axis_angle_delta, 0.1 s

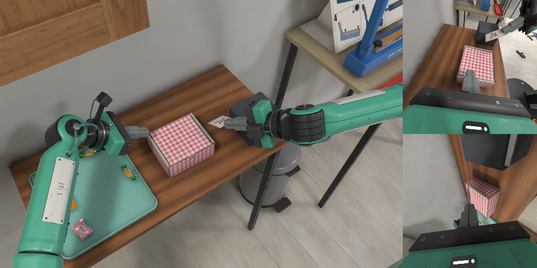R 616 -112 939, 76 40 -51, -55 0 -83, 0. L 729 86 925, -1 -82 -58, -100 1 0, 0. Base. Camera 206 261 1651, 48 -33 -81, -56 -83 0

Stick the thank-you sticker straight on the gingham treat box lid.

right position: 2.4 4.6 -0.2; rotation: 0.37 -0.67 -0.65 0.6; gripper: 0.0
left position: 0.0 0.0 0.0; gripper: 0.0
base: 0.0 0.0 0.0
